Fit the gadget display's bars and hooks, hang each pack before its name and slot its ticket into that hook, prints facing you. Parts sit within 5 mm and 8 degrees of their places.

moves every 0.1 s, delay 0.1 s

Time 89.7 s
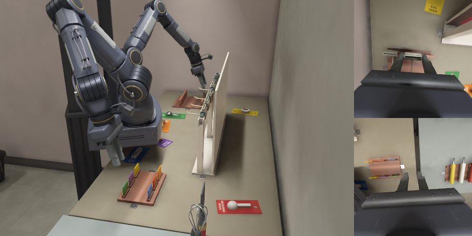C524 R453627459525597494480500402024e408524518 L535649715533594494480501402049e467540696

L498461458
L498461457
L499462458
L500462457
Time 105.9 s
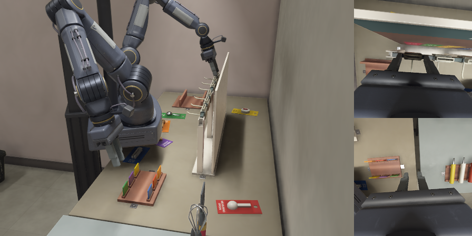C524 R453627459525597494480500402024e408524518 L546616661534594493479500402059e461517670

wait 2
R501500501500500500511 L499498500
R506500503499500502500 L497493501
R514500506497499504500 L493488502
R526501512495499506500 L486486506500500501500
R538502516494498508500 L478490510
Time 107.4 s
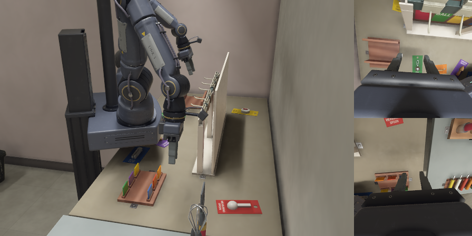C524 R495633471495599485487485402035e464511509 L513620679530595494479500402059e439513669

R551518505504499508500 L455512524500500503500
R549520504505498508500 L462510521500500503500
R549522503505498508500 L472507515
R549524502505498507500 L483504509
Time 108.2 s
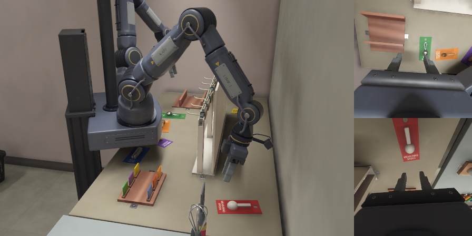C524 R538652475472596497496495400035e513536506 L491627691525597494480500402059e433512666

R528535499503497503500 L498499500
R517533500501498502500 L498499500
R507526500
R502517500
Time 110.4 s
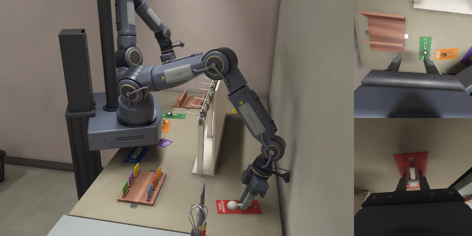C524 R551678474465594500500500400027e529563502 L491627691525597494480500402059e432512666

R499499500500500499496
R499500500500500499496
R499499500500500500496
R499499500500500500496
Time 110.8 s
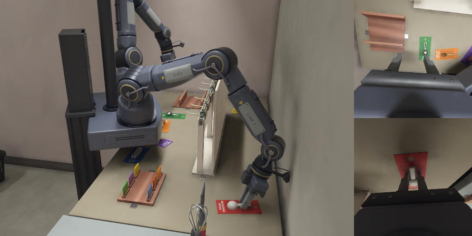C524 R551678474466594500500500400019e529563502 L491627691525597494480500402059e432512666

R499499500500500500496
R499499500500500500496
R499499500500500500496
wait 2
R499499501500500500496
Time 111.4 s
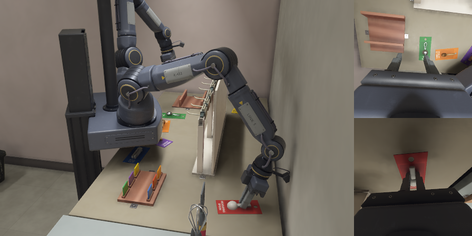C524 R551678474466594500500500400014e529563502 L491627691525597494480500402059e432512666

hold
hold
hold
L500500498500499500500
L502500494500497500500
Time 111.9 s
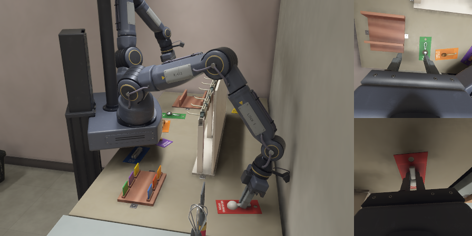C524 R551678474466594500500500400013e529563502 L491627691525597494480500402059e432512666

L506501487500494500500
L510502480500490500500
L513501474500486501500
L513500470500483500500
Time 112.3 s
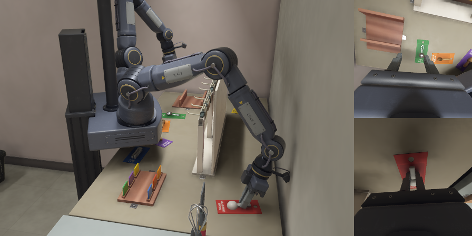C524 R551678474466594500500500400013e529563502 L494628685525597497491500400059e432512666

L512500469500482500500
L510499472500483500500
L507498479500486499500
L504498486500491499500
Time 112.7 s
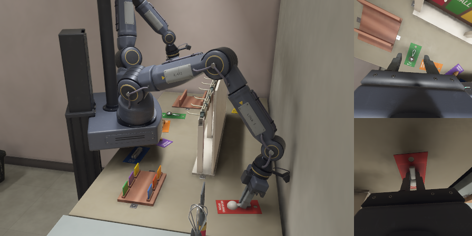C524 R551678474466594500500500400013e529563502 L499628673525597504514500401059e433511666

L502499492500495499500
hold
L499500500499499500500
hold
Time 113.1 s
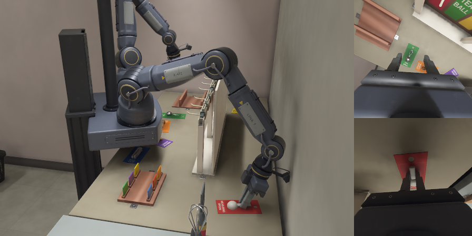C524 R551678474466594500500500400013e529563502 L500627670525597506521500402059e434511666

hold
hold
R500497500
R500492500
R497484500
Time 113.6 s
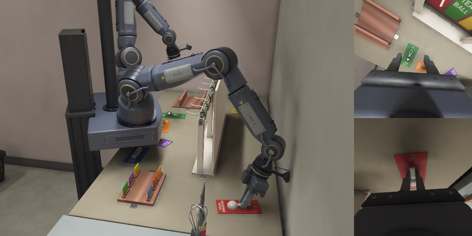C524 R551677474466594500500500400013e529562502 L500627670525597505521500402059e434511666

R491476501
R484469503
R476464505
R471460506
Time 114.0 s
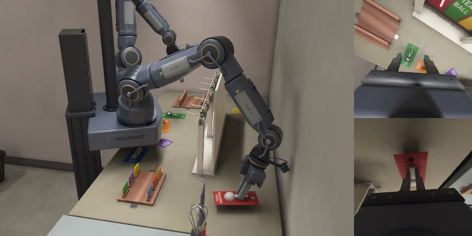C524 R548669475466594500500500400013e526554503 L500627670525597505521500402059e434511666

R468460506
R467460507
R466462507
R468464507
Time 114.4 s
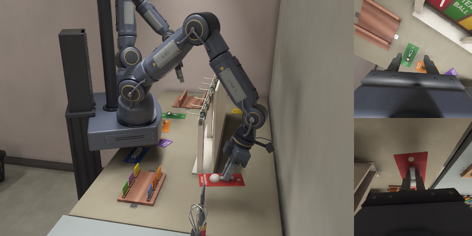C524 R534651478466594500500500400013e514537505 L500627670525597505521500402059e434511666

R471468506
R477475505
R484484504
R490490502
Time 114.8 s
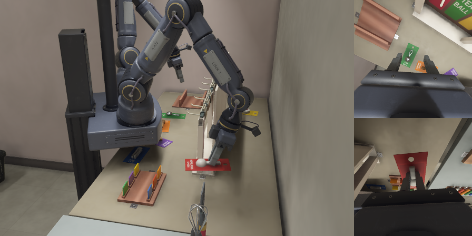C524 R523639480466594500500500400013e501525507 L500627670525597505521500402059e434511666

hold
hold
hold
B499502499
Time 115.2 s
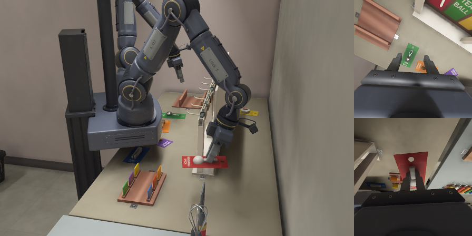C524 R522637480466594500500500400013e499523508 L500627670525597505521500402059e434511666

B498508495
B495517490
B493527485
B491536480
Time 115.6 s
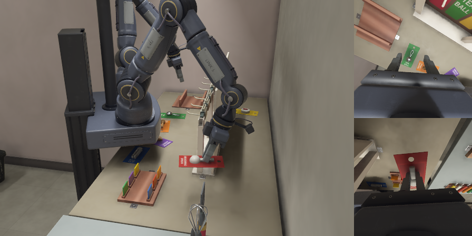C524 R518638483466594501498500400013e496523510 L500627672525597505519500402059e433511669

B489543476
B487550471
B485556468
B484562465
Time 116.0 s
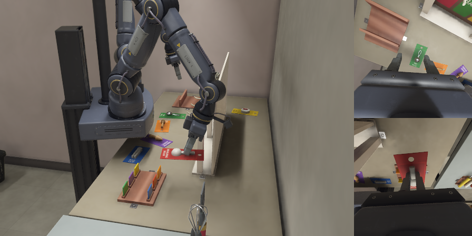C524 R501637494466594503490500400013e483523522 L497627685525597503512500401059e431511685

B484566463
B484569461
B483569460
B483569460
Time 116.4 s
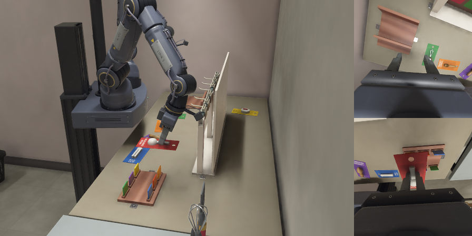C524 R479637514467594507479500402013e464523542 L496627704526597500501500400059e431511710

B483569461
B483566463
B484563464
B486556468
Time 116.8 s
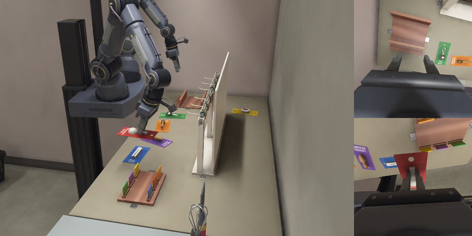C524 R458637535468594511469500405013e447523565 L497627722525597497490500401059e432511736

B488550471
B489543475
B491535480
B492527485
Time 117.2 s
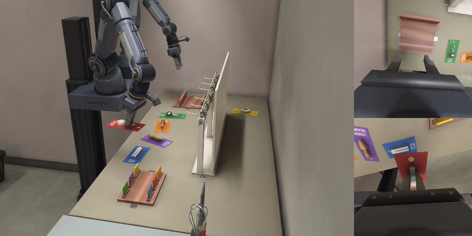C524 R445637552469594513461500408013e435523584 L499627735525597495482500402059e436511755

B495518490
hold
hold
hold
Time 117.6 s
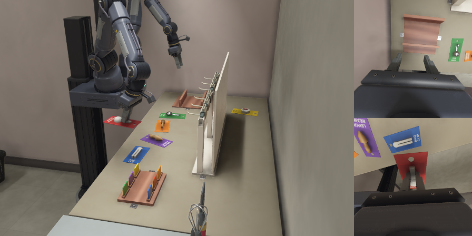C524 R442637558469594514459500409013e432523592 L499627740525597494479499402059e438511763

hold
hold
R504501505499500498500
R512504509499500495500
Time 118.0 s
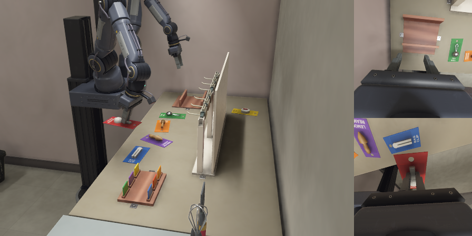C524 R442637557469594514459500409013e432523591 L499627739525597494479500402059e438511762

R524509516498499490500
R533513522498499486500
R540516530497498483500
R544516534497498482500
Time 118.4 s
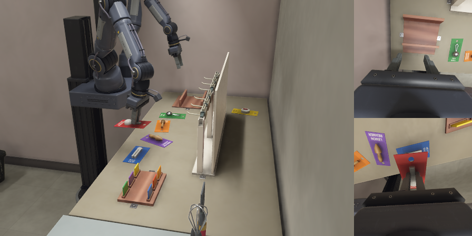C524 R453642564484598511460504408013e431522593 L499627739525597494479500402059e438511762

R544514537496498481500
R542513539497498481500
R539511541497498482500
R538509543497498483500
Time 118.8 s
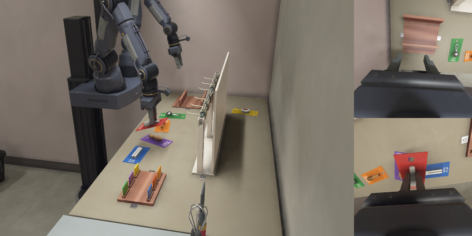C524 R472648580510599506465509407013e433521594 L499627739525597494479500402059e438511762

R536506545497497484500
R535504548497497484500
R532502549497497484500
R530500550497497484500
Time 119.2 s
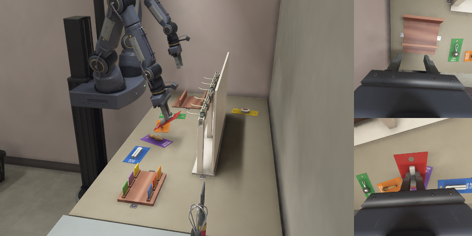C524 R487651599532595502470512405013e439522598 L499627739525597494479500402059e438511762

R529498551496497484500
R527496551496498484500
R526493551496498483500
R525490551496498483500
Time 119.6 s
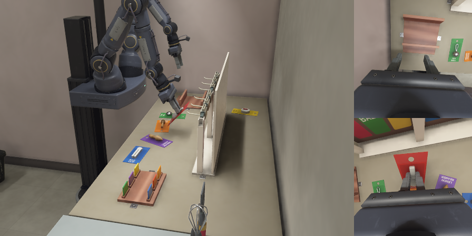C524 R499650620552585498476512404013e452524609 L499627739525597495479500402059e437511762

R524488552495499482500
R522486551494499481500e525512550
R520484547494500481500
R519482544494501481500
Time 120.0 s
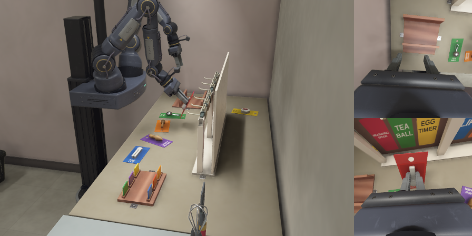C524 R509646641572569493481510402013e463528628 L499627739525597494479500402059e437511762

R519481541493501481500
R517481537492501481500
R515481533492502482500
R513481528493503483500
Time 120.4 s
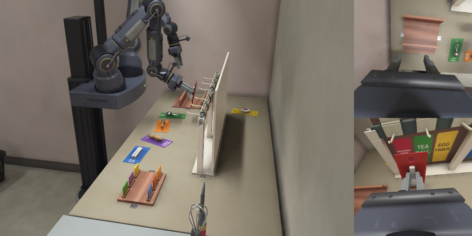C524 R517638658587547486481505402013e467533650 L499627739525597494479500402059e437511762

R513485521494502487500
R514490513496501491500
R514494505498500495500
R512497499
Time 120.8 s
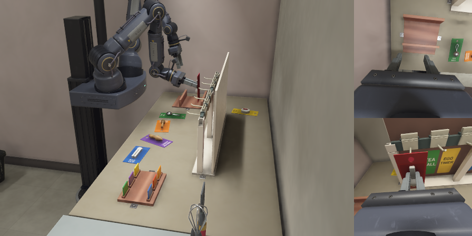C524 R523633666593530480479501402013e467538664 L499627739525597494479500402059e437511762

R507499497500500499500
hold
R499500499
hold
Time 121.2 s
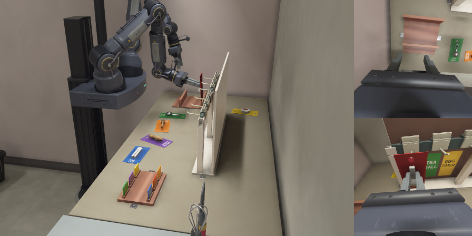C524 R526633666594529480479500402013e467539663 L499627739525597494479500402059e437511762

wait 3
R498500498
hold
R499500498
hold
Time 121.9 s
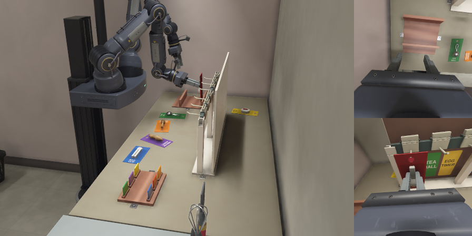C524 R526633665594529480479501402013e468539663 L499627739525597494479500402059e437511762

R499499499
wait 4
R502500499
R505500499
R509501498
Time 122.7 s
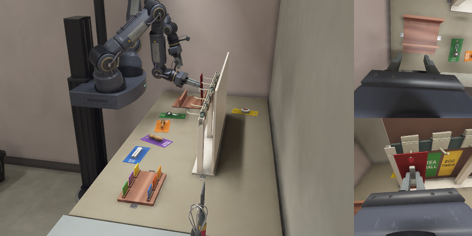C524 R526633665594529480479500402013e468539663 L499627739525597494479500402059e437511762

R510502498500500501500
R511503498
R511503498
R511502497
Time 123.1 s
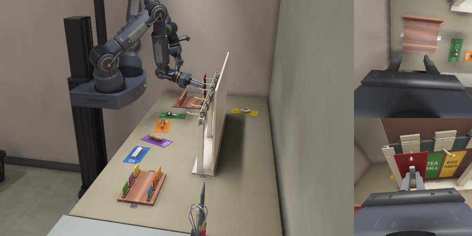C524 R531634665593530480479500402013e469540662 L499627739525597494479500402059e437511762

R510502496
R508502497
R506503498
R503502499
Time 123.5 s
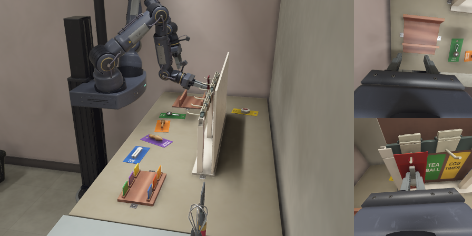C524 R536636664593530480479500402013e471542661 L499627739525597494479500402059e437511762

hold
hold
R499499499501500500520
hold
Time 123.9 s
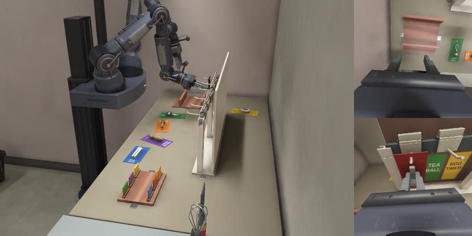C524 R536636664593530480479500402013e471543661 L499627739525597494479500402059e437511762

hold
hold
hold
hold
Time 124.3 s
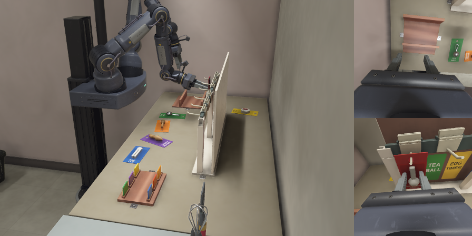C524 R536636663593530480479501402033e471542660 L499627739525597494479500402059e437511762

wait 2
R495499500
R490497501
R482494503
R475492504501500500500
R475493503504501501500
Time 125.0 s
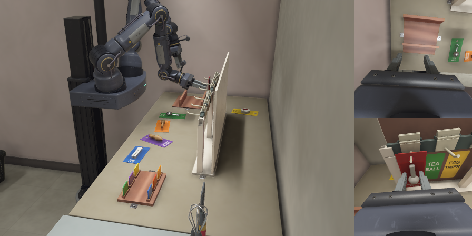C524 R533635664593530480479501402033e470541661 L500627739525597494479500402059e437511762

R480496500509503502500
R486500497513505504500
R489503494515506506500
R490505492517506506500
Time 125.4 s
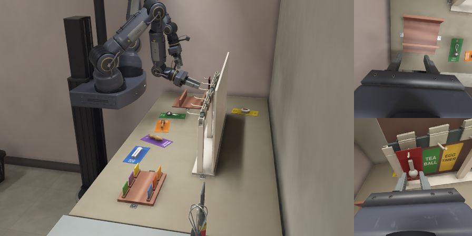C524 R524634665592535481475511404033e467537659 L499627739525597494479500402059e437511762

R489505491518506506500
R489505489518506507500
R488506488517505508500
R488507487517505508500
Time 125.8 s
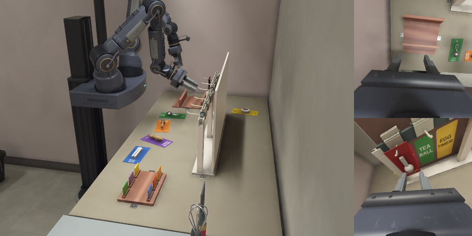C524 R520636661586548483465532412033e467533648 L499627739525597494479500402059e437511762

R488507487517505508500
R487508486517506509500
R486508485517506509500
R486508485517506509500
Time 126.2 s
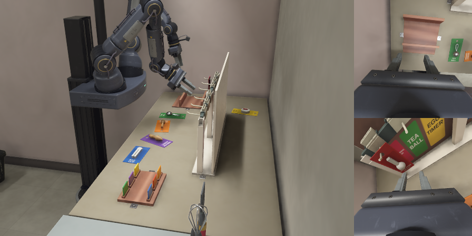C524 R515639656578561490454547425033e466530635 L499627739525597494479500402059e437511762

R486508485516505510500
R484509484516505511500
R483509484516505511500
R483509485515506511500
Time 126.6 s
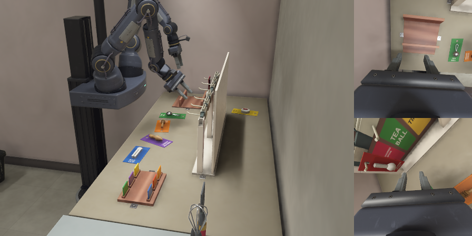C524 R510643650568573500441555441033e462528619 L499627739525597494479500402059e437511762

R483510486514506512500
R482510486514506513500
R481510486513506513500
R480510487513506514500
